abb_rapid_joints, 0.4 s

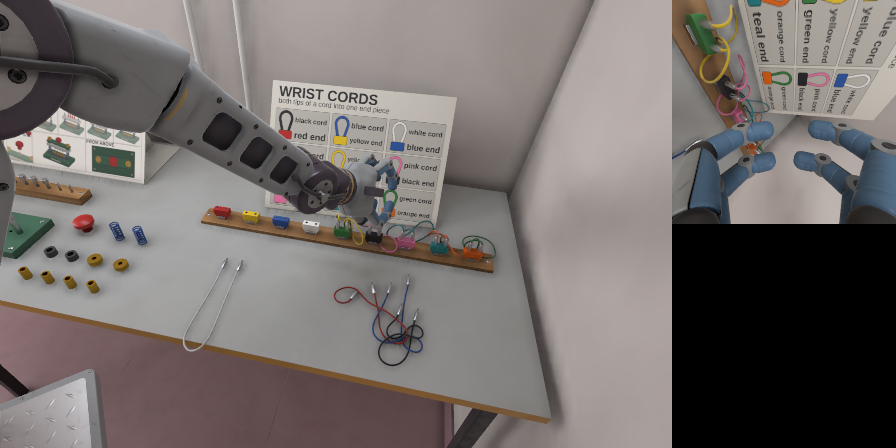R joints -18 25 112 6 -14 -26, 992 208 158, 80 23 -55, 40 48 78, 33, tips 18 -17 131, 18 32 131, -18 17 131, -18 -17 130. Torso joints 300. Camera 601 -259 622, 38 63 -67, 87 -49 3
MoveAbsJ [-17.6,25.2,112.4,6.2,-14.3,-25.7], vmax, fine, tool0;
g_MoveTo 32.7;
Set_thumb [18.4,-17.1,130.5];
Set_index [18.4,31.6,130.5];
Set_middle [-18.4,17.5,130.8];
Set_ring [-18.4,-17.0,130.4];
Set_torso [299.5];

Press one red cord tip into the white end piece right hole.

MoveAbsJ [-14.4,24.9,105.9,6.4,3.8,-58.1], vmax, fine, tool0;
g_MoveTo 28.4;
Set_thumb [18.5,-17.7,131.3];
Set_index [18.4,26.8,130.4];
Set_middle [-18.4,18.2,130.7];
Set_ring [-18.4,-16.9,130.5];
